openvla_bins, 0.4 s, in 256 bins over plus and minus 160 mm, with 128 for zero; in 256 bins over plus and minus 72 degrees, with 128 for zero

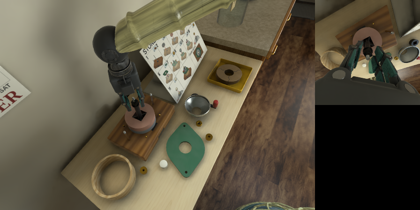R -83 -14 604, 12 57 82, 95 -31 7, 36. Camera 675, -12 -57 -82

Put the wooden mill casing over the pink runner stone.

126 118 112 128 128 128 82
